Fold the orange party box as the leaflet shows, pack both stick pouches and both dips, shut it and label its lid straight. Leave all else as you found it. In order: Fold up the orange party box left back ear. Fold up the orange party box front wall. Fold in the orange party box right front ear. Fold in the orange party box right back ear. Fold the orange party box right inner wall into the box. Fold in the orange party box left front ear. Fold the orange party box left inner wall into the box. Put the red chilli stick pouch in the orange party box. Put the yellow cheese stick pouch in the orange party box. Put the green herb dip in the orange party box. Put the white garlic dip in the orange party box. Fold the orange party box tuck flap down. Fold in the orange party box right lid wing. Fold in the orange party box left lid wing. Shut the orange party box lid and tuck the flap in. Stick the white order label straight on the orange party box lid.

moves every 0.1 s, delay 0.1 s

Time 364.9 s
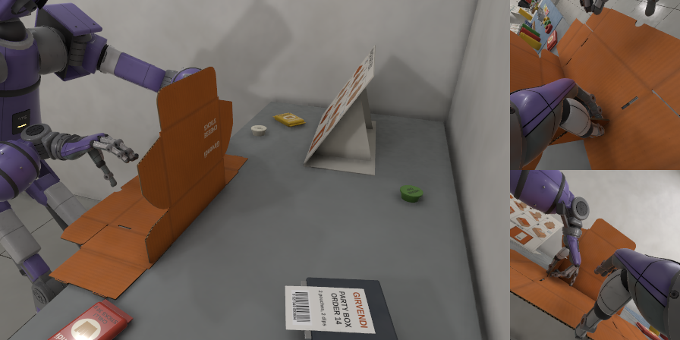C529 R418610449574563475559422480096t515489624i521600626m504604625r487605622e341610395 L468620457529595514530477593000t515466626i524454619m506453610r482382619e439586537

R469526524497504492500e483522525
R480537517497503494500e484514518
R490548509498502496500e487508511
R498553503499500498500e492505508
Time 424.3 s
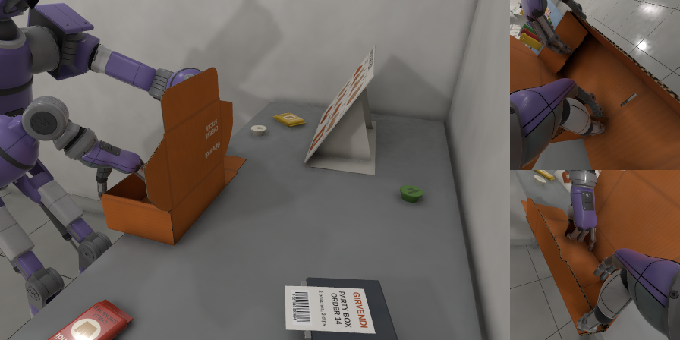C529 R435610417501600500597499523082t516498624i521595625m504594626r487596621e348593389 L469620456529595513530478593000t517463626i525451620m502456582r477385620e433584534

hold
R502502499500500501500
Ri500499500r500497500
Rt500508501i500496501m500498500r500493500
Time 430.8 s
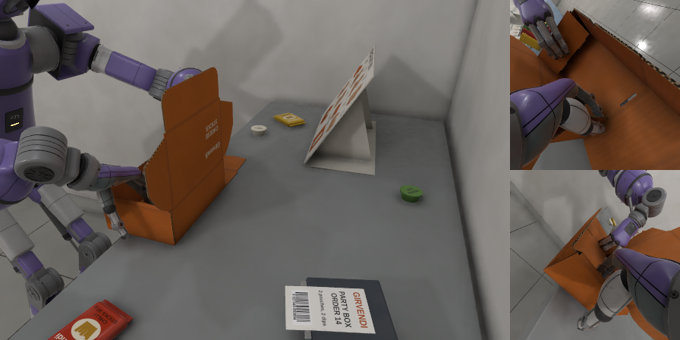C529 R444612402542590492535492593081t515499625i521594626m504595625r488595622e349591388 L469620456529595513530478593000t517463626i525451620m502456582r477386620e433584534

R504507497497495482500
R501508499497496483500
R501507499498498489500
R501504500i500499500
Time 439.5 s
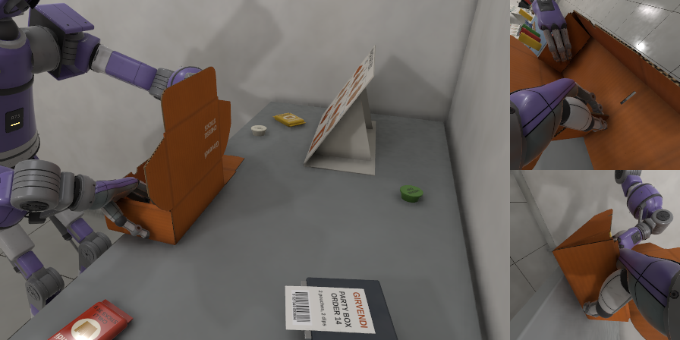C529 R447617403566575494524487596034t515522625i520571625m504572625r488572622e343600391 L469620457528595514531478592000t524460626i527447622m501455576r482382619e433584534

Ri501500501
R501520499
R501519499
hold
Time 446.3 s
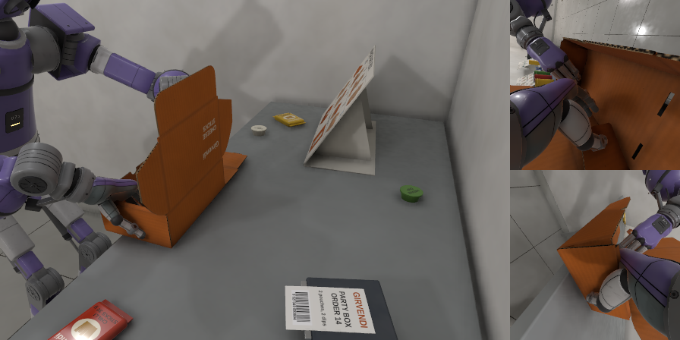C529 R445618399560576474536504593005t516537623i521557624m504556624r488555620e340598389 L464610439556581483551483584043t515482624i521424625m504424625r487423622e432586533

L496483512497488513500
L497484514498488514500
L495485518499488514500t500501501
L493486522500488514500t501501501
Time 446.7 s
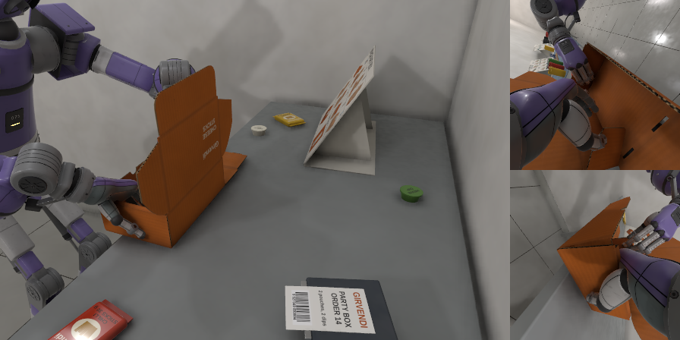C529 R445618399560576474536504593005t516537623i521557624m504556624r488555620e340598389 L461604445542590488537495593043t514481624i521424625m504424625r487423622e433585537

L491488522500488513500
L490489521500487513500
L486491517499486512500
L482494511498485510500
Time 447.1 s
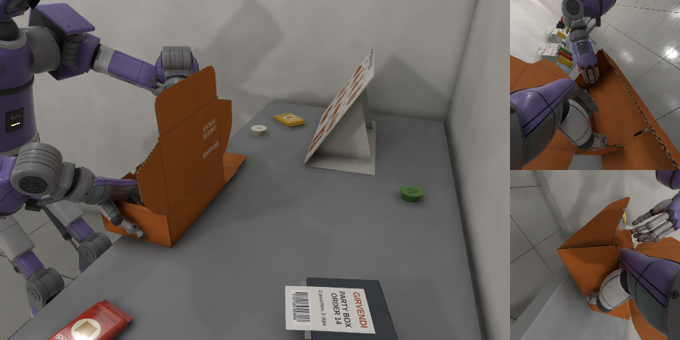C529 R445618399560576474536504593005t516537623i521557624m504556624r488555620e340598389 L457599453528596493522500598044t515483625i521424625m504424625r487423622e433584542

L479496505496484507500
L478498499495483505500e496506508
Rm500493497 L476500496495483503500
L474500495495483503500
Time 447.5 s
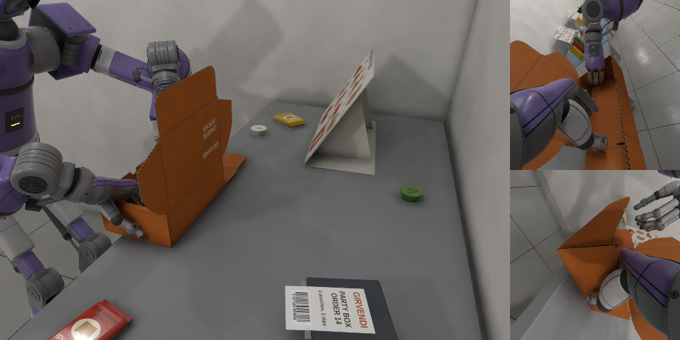C529 R445618399560576474536504593005t516537623i521557624m504557624r488555620e340598389 L448597456519598494498507600044t515483625i521424625m504424625r487423622e431587547

L474501495495483503500
L474500494495483503500
L475500494495483503500
L475500495495482502500
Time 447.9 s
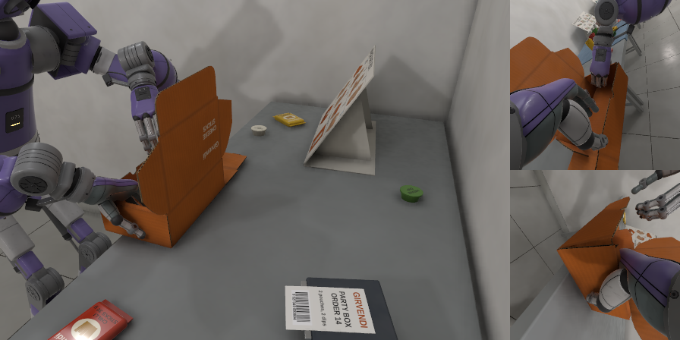C529 R445618399560576474536504593005t516537623i521557624m504557624r488555620e341598389 L435597454517598490470515594044t515482625i521424625m504424625r487423622e428592544

L474501495495482502500
L474500495495483503500
L475500494495483503500
L474501494495483502500
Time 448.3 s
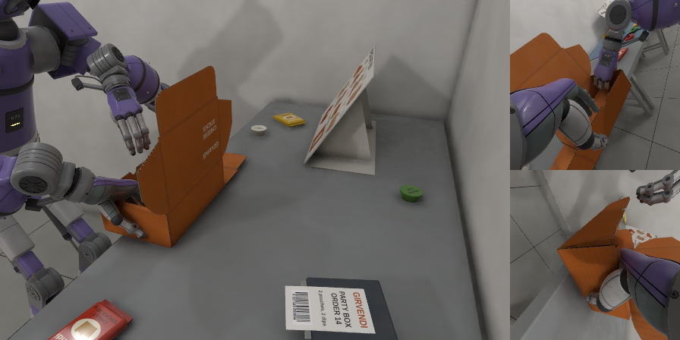C529 R445618399560576474536504593005t516537623i521557624m504557624r488555620e341598389 L426597452517598487449520584044t515482625i521424625m504424625r487423622e426596537

L481500496496487502500
L492500498
hold
hold
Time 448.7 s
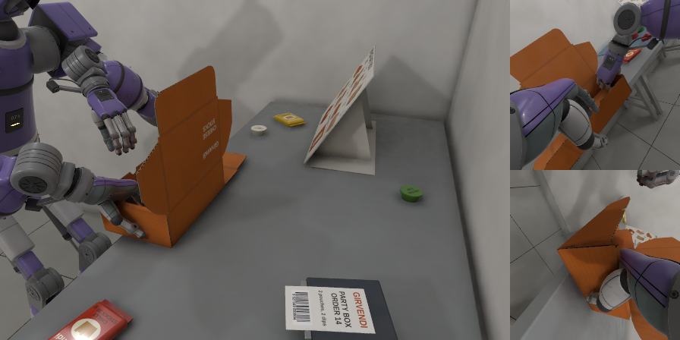C529 R445618399560576474536504593005t516537623i521557624m504557624r488555620e341598389 L418597450517597485434523572044t515482625i521424625m504424625r487423622e424600529

hold
hold
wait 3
L502519494500501500500
L503536488500502500500
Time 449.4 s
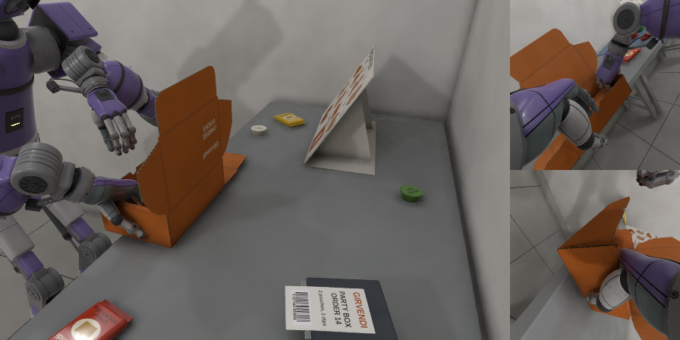C529 R445618399560576474536504593005t516537623i521557624m504557624r488555620e341598389 L418599449517597485435522572044t515482625i521424625m504424625r487423622e423601530

L504538486500502500500
L506528486e494507506
L509514489
L511503492
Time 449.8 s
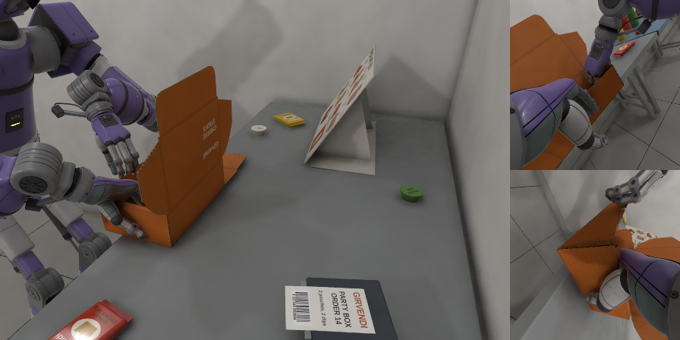C529 R445618399560576474536504593005t516537623i521557624m504557624r488555620e341598389 L420611444516597485436522573044t515482625i521424625m504424625r487424622e420605533

L512497494
Rt505538478m501494498 L512497495r500496500
L509499496
L506500498r500494500
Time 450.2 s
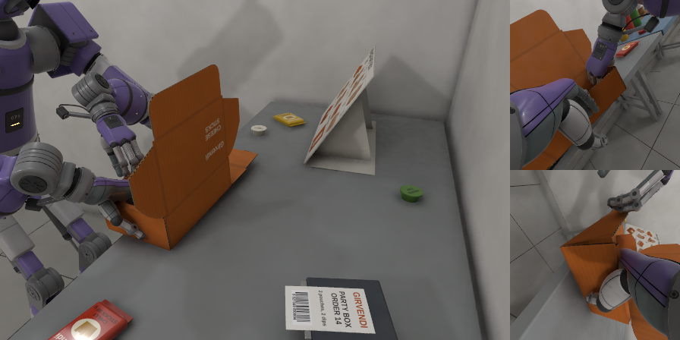C529 R446618399559576472537505593005t517537623i521557624m505555624r488553619e341598389 L424610442517597484436523573044t515482625i521424625m504424625r488427621e421603532

Rt504539477m500496498r501498499 Lr500493500
Lr499493501
L502501499r499492501
R500512503r500499500
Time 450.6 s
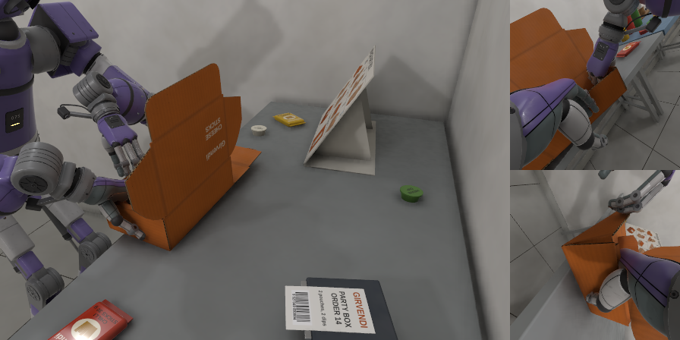C529 R446618399559576472538505593005t517537623i521557624m504555624r489552619e341598389 L424610442517597484436523573044t515483625i521424625m504424625r488425622e421603532

R500517503 Lr499493500
R499519503t505539478i499481491m500492495r499501501
hold
hold
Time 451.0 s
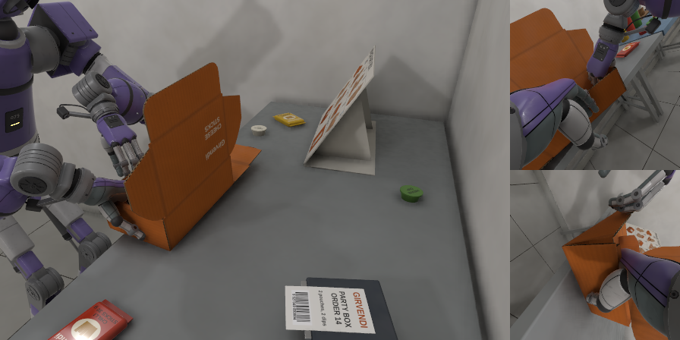C529 R446618399559576472538504592004t516537623i519557624m504555623r488553619e341598389 L424610442517597484436523573044t515483625i521424625m504424625r488422622e421603532

R500518503r500499500
hold
R501519503
Lr499497500
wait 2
Lr499498500
R500520503
R501521503
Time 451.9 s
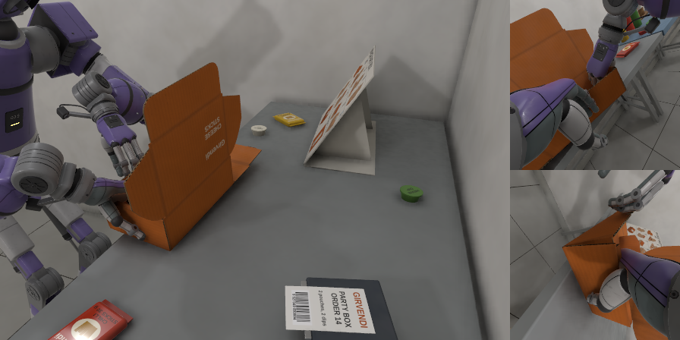C529 R445618399558577473538504592004t515537623i517557623m504555623r488553620e341598389 L424610442517597484436523573044t515483625i521424625m504424625r487422622e421603532

hold
Lr499498500
R501522503
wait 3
Lr499498500
hold
hold
R500518503t505533483i502485494m501495498 L502502500501500501500
R499515503t504529486i503488495m501496498 L501502501
R499511503t504525489i503489496m501497499r500500501 L499502501
R499508503t503523491i502491497m500498499r500501501 L498502501501500500500r500499501
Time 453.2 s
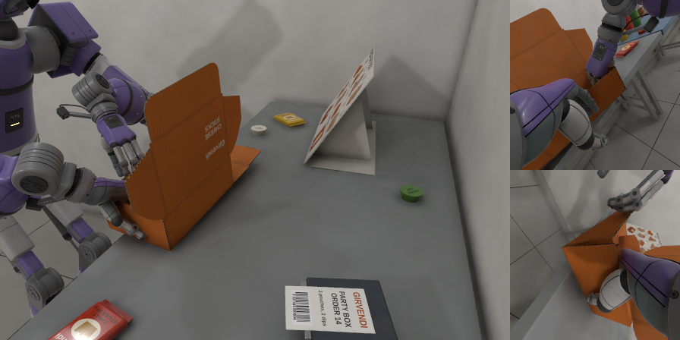C529 R445618399558577473538504593005t514536623i520557624m504555623r488553620e341598389 L424610443517597484436523574044t515483625i521424625m504424625r487422621e421604532

R498505503t503521492i500491497 L497501502
R497503502501498498500t502520492i500492497m500498499r500499500 L497501502501500500500
R498500501502498498500t502519493 L497501502
R499498501504498497500t502518493i500492497 L496501502501500500500r500500499
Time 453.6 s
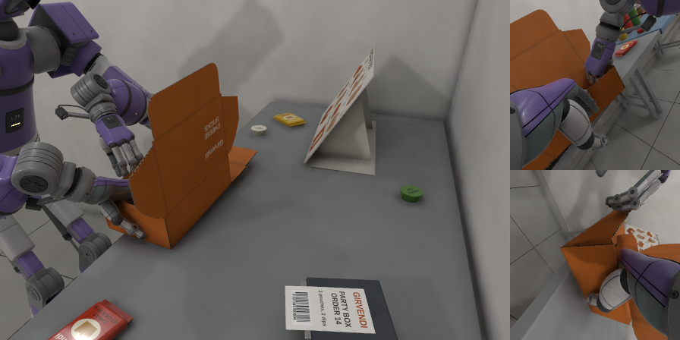C529 R445618399559576474537504593006t515536623i521558624m504556624r488554621e340598389 L423610443517597485436522574044t515483625i521424625m504424625r487422622e421604532

R499497501505498497500t501517494 L496502502
R499495500504499497500i499493498m500498499r500499500 L496502502501499500500r500501499
R500496500503499498500t500511497i499496499m500499500
hold
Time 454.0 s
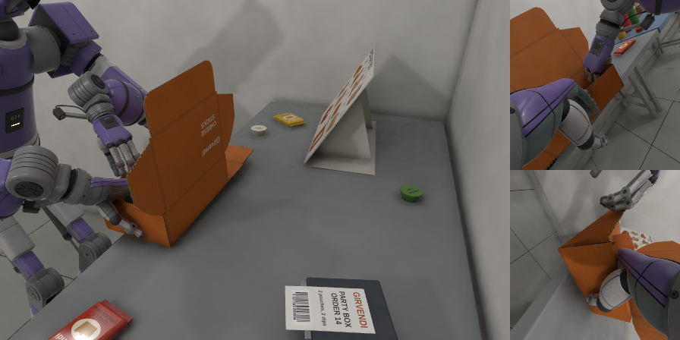C529 R445616400561576479536498593006t515536624i521558624m504557624r488555622e339599389 L421611444518597487436522574044t515483625i521424625m504424625r487423621e420604532

Rt501513495i500495498m500498499
Rt501511496i500496498m500498499
hold
hold
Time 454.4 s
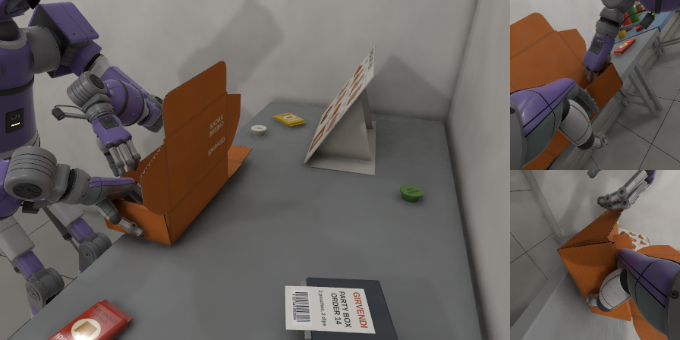C529 R445616400562576480535497594007t515536624i521558624m504557624r488555622e339599389 L421611444518598487436522573044t515483625i521424625m504424625r487423621e420604532

R499500501 Lr500500501
R498499501 L499500501
R498499501t500511496
Ri500497499 Lr500499500
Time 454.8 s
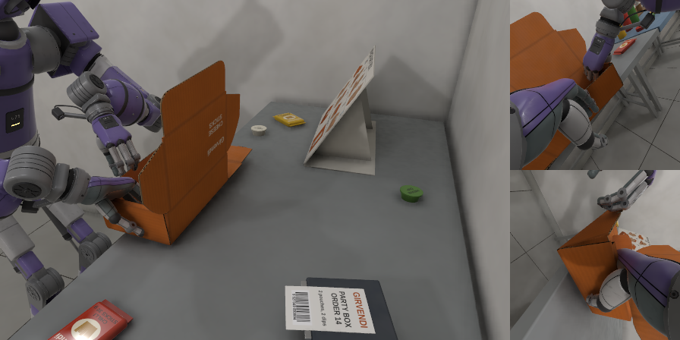C529 R445616400562576480535497594007t515536624i521558624m504557624r488555622e339599389 L421611445518598487436522573044t515483625i521424625m504424625r487423622e420604532

R499500500r500498499
hold
L500498500t500502500i500498500m500498500r500497500
L501481504t500508500i500493500m500492500r500491499
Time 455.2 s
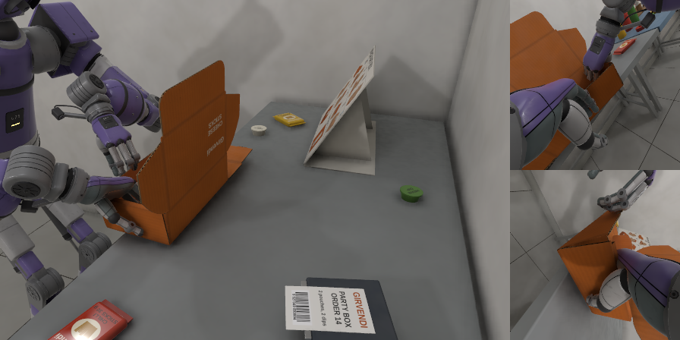C529 R444616400562576480535497594007t515535624i521558624m504557624r487555622e339599389 L420611445518598487436522573044t515483625i521424625m504424625r487423622e420604532

L502460509i500492500r500489499e514481489
L508453510501501501500i500494500r500490499e518475488
Ri500496499 L517458507502501502500r500497500e517475491
Rt501513496r501496498 L533474502503500503500r500502500
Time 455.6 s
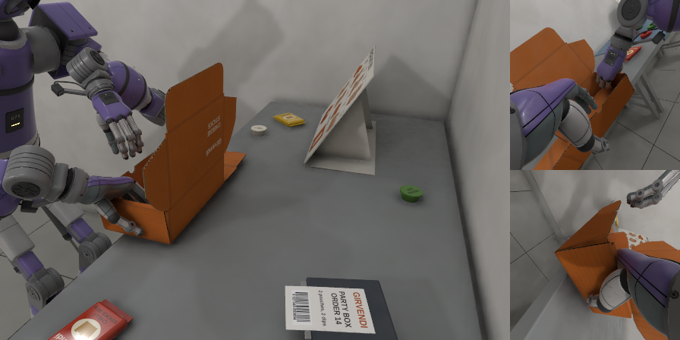C529 R444616400562576480535497594007t514535624i521557624m504557624r487557622e339599389 L423595448517598487436521574059t515490625i521416625m504416625r487412621e425598528

Rt502515495i500496499r501494498 L547492497504500505500
Rt502517494i500495498m500497498 L554502494504501506500
L554505494504501505500
Rt502517494i499494498m500496498 L551516493507500507500
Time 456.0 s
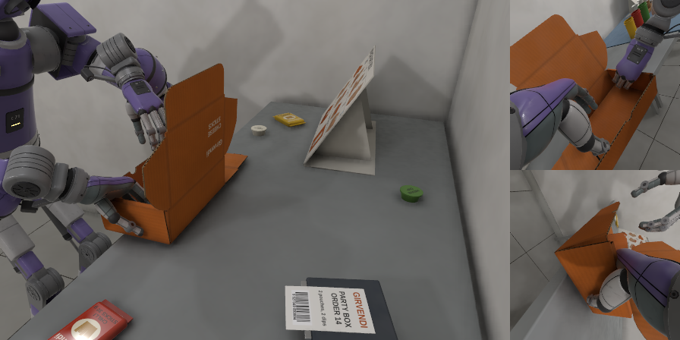C529 R444616400562576480535497594007t514536624i521557624m504557624r488556622e339599389 L445592446508599494436510576060t515491625i521416625m504416625r487415621e430590529

L544528493510499509500
Rr501495498 L531538494509500507500
L519542496506500504500
Ri500495498 L508541499503500502500
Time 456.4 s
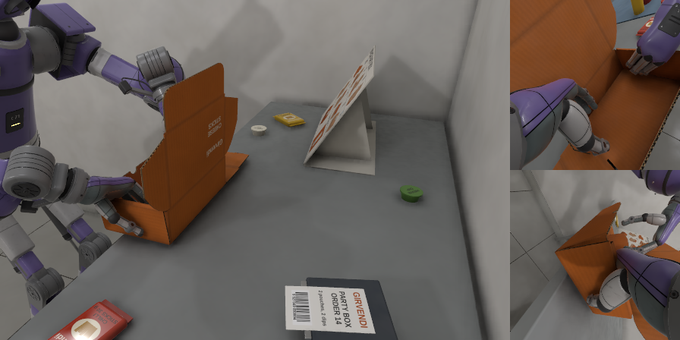C529 R444616400562576480535497594007t515536624i520557624m504557624r488556622e339599389 L458603445498600505435495576060t515491625i521416625m504416625r487415621e430588526

L502537500
R500500500 L500527501
R500501500 L500517501
R500501499 L500512500
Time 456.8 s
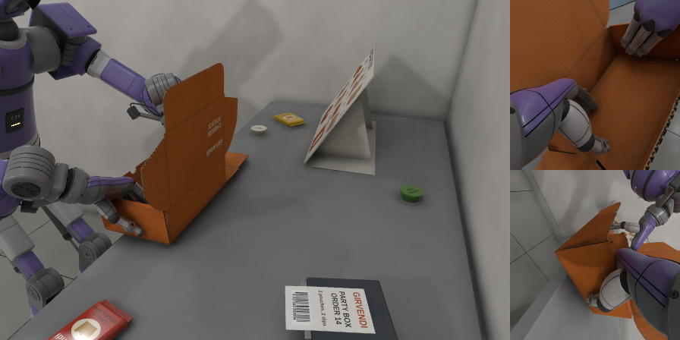C529 R444616400562576480535497594007t515536624i521557624m504557624r488556622e339599389 L459617445497600507435493576060t515491625i521416625m504416625r487415621e427594527

R499502499 L500512500
Rr500494497 L500511501
R500500499 L500512501
L500511502
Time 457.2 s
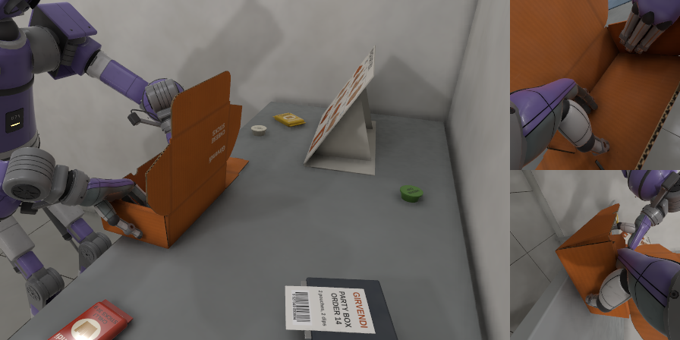C529 R444617400561577480535497594007t516535624i521557624m504557624r488556622e339599389 L459620444498600505435494576059t515491625i521417625m504416625r487415621e426596528

Rt499518494
Li499498501m500499501
hold
R500501500 Li499497501
R501507500 Lm500498500
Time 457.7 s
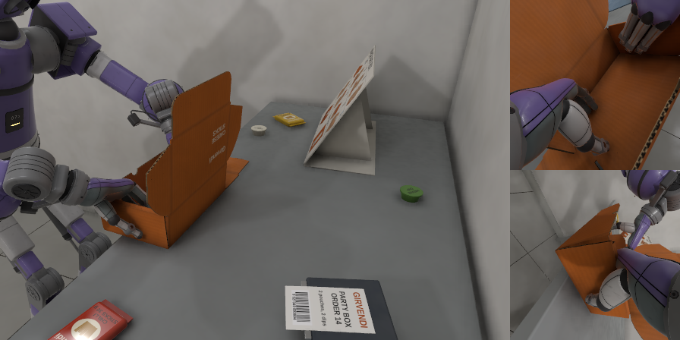C529 R444617400561577480535497594007t516535624i521557624m504557624r487556621e339599389 L459620444499600504435496576059t515491625i521417625m504417625r487415621e426596529

R501515500t498517493 Li499496500
R501518500i500496499m501497499
R501520500t501518493i500494498r500498499 Lm501499500
R501521500
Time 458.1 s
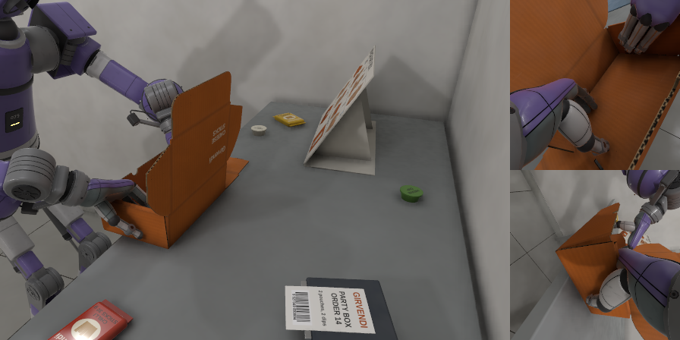C529 R444618400561577480536496593007t515535624i521556624m504556624r487555621e339599389 L459620445499600504435496576061t515491625i521416625m504415625r487415621e426596529

R501522500m500498499
R501523500 Lm500500501
Lm500501501
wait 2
R501524500t504528488i499489496m500495498r501497499
R501525500t506540478i499482491m500491496r501495498
R501526500t506541477i499481491m500490496 Lm500502501
R501525500 Lm500502500
R501524500t507541477
hold
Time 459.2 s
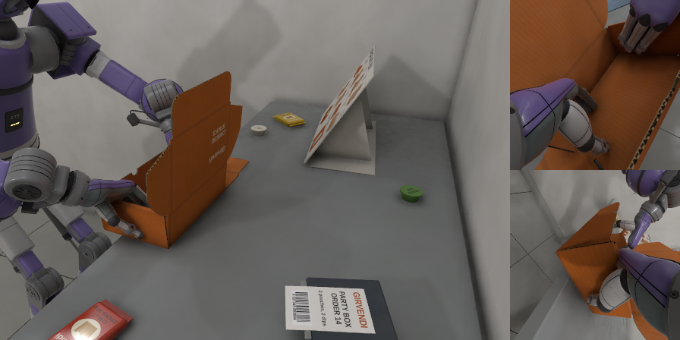C529 R444618400559578480537496593005t514536624i520555624m503556624r487556621e339599389 L459620445499600504435496576061t515491625i521416625m504415625r487415621e426596529

R501523500
hold
Lm500502501
hold
hold
Li500498500m499503500
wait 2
R501523500498498497500
R502524500496498498500
R502525500495498498500
R501525500495498499500
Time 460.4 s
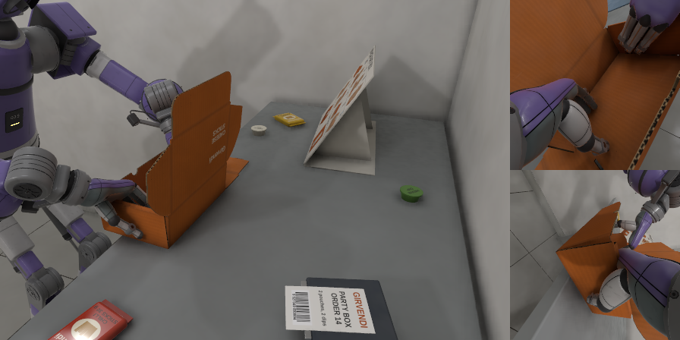C529 R444618400559578478536499593005t514536624i520555624m503556624r487555621e340599389 L459620445499600504435496576060t515491625i521415625m503416625r487415621e426596529

R501525500495498500500 Li500499501m501502501
R502525500494498500500
R502525500494499500500
R501525500495499500500 Li499499500m500501500
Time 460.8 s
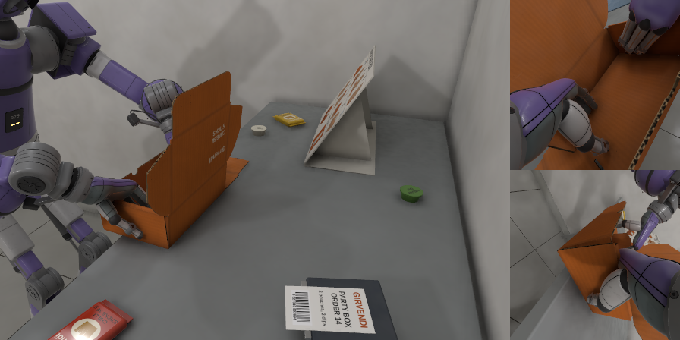C529 R444618400558577473536506593004t514536624i520555624m503555623r487554621e341598389 L459620445499600504435496576060t515491625i521416626m504416626r487415621e426596529

R501525499495499501500 L501511500
R501526499495499502500
R501526499496499502500
R501525499 Lm501501500
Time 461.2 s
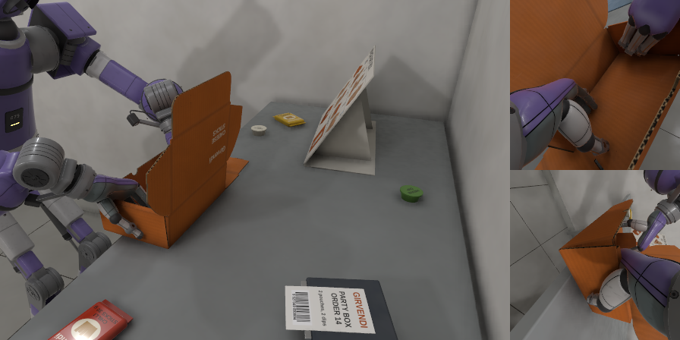C529 R444618400557576469536511593004t514536624i520555623m503554623r488553620e341598389 L459620445499600504435496576060t515491625i521415625m504416625r487415621e426596529

R501525499499499501500
R501525499499499501500
hold
hold
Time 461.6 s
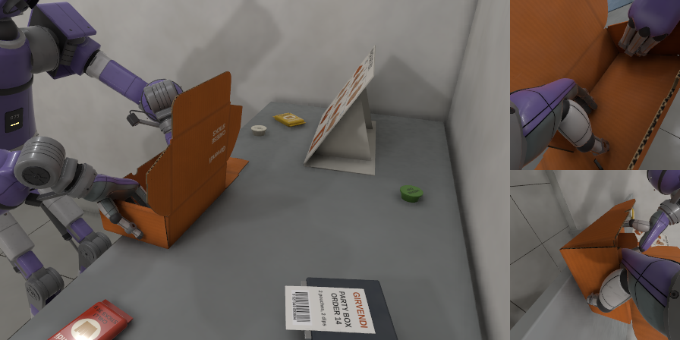C529 R444618400557575467536513592004t514536624i520555623m503554623r488553620e341598389 L459620445499600504435496576060t515491625i521415625m504417625r487415621e426596529

R501523499 L501499500t500496500i500505500m500505500r500505501e504494499
R500522499 L499488500503500501500t500490500i500510500m500511500r500511501
R499521499 L499476499502501499500t500489500i500511500r500512500
R499520500 L499473499501502498500t500495500i500505500m500505500r500505500
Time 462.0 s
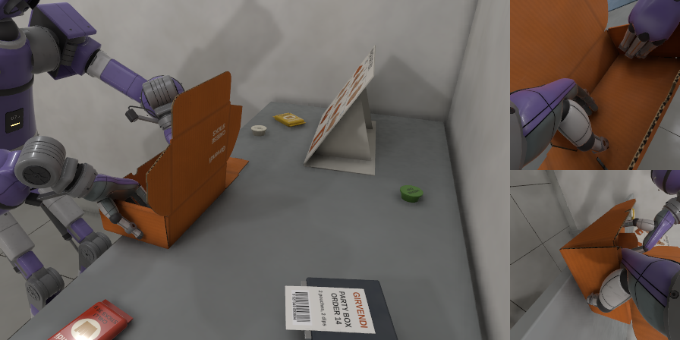C529 R444618400557575467536513593004t514536624i520555623m503554623r488553620e341598389 L458616445499600506435494576047t515485625i521422625m504424625r487422622e427595529

R499519500 L499478501500508495500t500497500i500504500m500502500r500503500
R498519500 L498486502499514493500i500502500r500501500
R498518500 L499490503498517492500t500493498i500505499m500503499
L499492503498518492500t500499500i500501500m500501500
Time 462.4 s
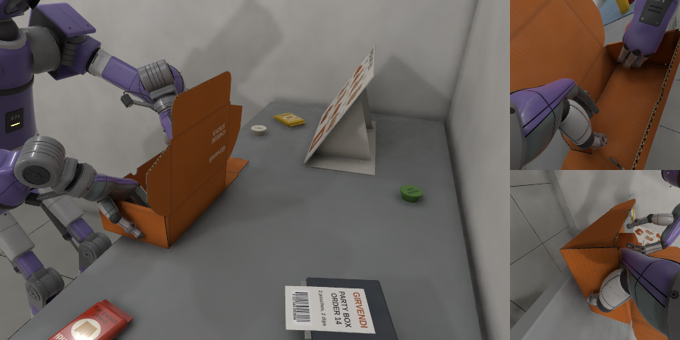C529 R444618400557575467536513592004t514536624i520555623m503554623r488553620e341598389 L457607446510599504449502586037t515480624i521427625m504428625r488427622e430591532

L499493504498517491500t500499500
L499492504498517491500
L498492504498517492500
L499493504498517492500
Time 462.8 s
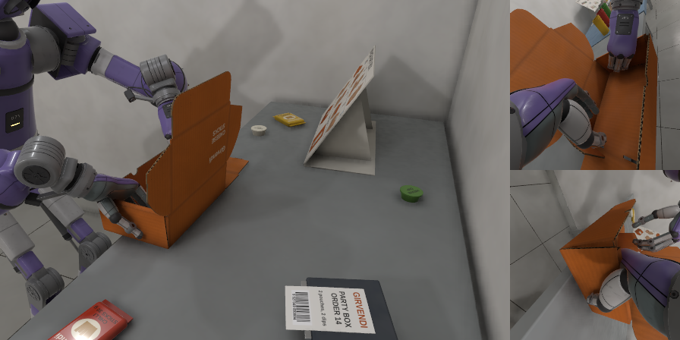C529 R444618400557575467536513593004t514536624i520555623m503554623r488553620e341598389 L457603448523597497473509596036t515479624i521428625m504428625r488427622e430590538

L502495505499517491500
L504496506501517491500
L506499507502516490500
L508501508503516490500
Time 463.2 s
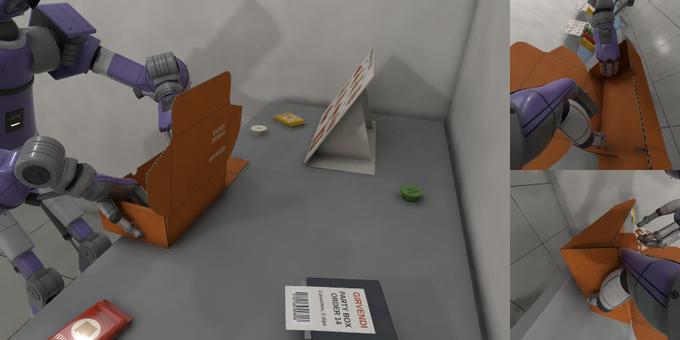C529 R444618400557575467536513593004t514536624i520555623m503554623r488553620e341598389 L458600450533594491496511599036t515479624i521428625m504428625r488427622e430589543

L509502509504516490500
L510501510504516490500
L509502509504515490500
L510502509504515490500
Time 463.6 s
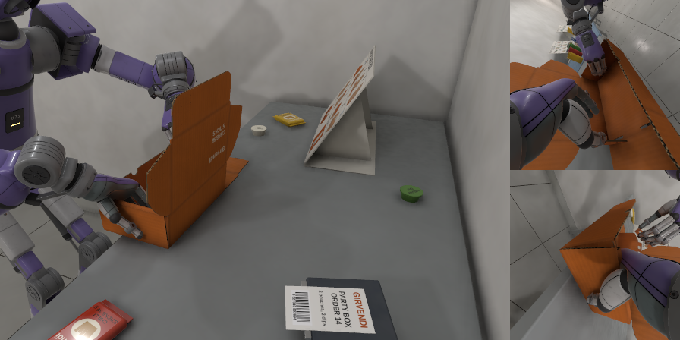C529 R444618400557575467536513593004t514536624i520555623m503554623r488553620e341598389 L462601455546588485524504597036t515479624i521428625m504428625r488427622e431586550

L512506507503513491500
L513511503502510493500
L513517499502506497500
L512518496501502499500
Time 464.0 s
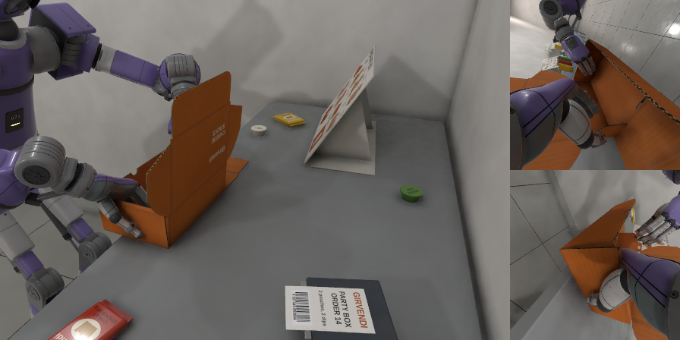C529 R444618400557575467536513592004t514536624i520555623m503554623r488553620e341598389 L467604457552583481538497592036t515479624i521428625m504428625r488427622e431586552

L511518495
L511517495
L507512497
hold
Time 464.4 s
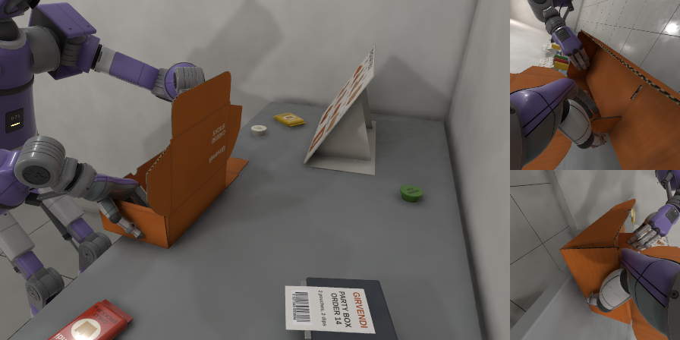C529 R444618400557575467536513592004t514536624i520555623m503554623r488553620e341598389 L471610455552583481538497592036t515479624i521428625m504428625r488427622e430588550

hold
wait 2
L502501499
L503501498
hold
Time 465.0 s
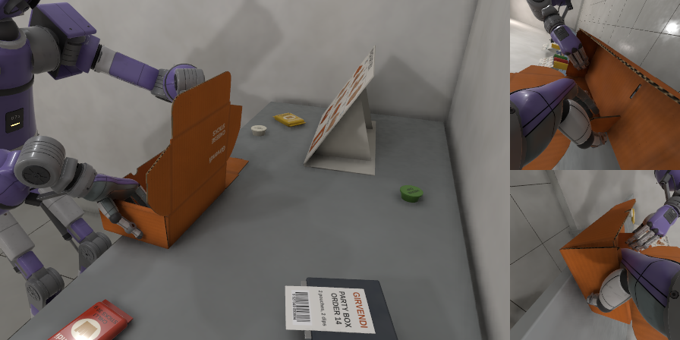C529 R444618400557575467536513592004t514536624i520555623m503554623r488553620e341598389 L471611455552583481538497592036t515479624i521428625m504428625r488427622e430588550

hold
hold
L501502498t500495500i500505500m500505500r500505500
L500503497
L500503497t500495500i500505500m500505500r500505500
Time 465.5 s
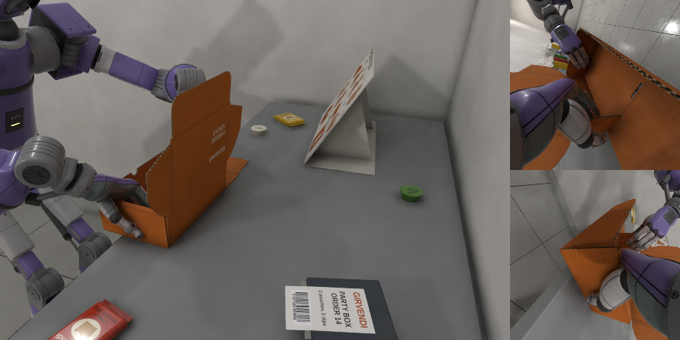C529 R444618400557575467536513592004t514536624i520555623m503554623r488553620e341598389 L471611455552583481538497592031t515477624i521430626m504430625r488429622e430588550

Lt500496500i500506500m500505500r500505500
Lt500496500i500505500m500505500r500505500
Lt500496500i500506500m500505500r500505500
Lt500496500i500506500m500505500r500505500
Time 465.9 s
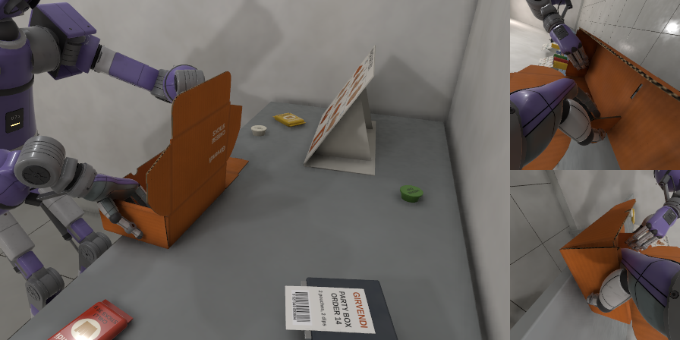C529 R444618400557575467536513592004t514536624i520555623m503554623r488553620e341598389 L471611454552583481538497592020t515471624i521436626m504437625r488435622e430588549

Lt500496500i500506500m500505500r500505500
Lt500496500i500506500m500505500r500505500
Lt500495500i500506500m500505500r500505500
Lt500495500i500506500m500505500r500505500
